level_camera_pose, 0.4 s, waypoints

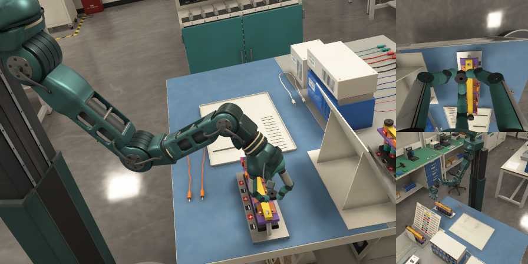R 68 703 688, 9 100 1, -87 8 49, 22, tips 0 -21 152, 15 9 151, -17 10 152. Base. Camera 880, -10 57 82, 98 18 0
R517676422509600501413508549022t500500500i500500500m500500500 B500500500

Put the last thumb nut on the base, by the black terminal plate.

R516678422507600501412505548007t500507497i493495497m510494496
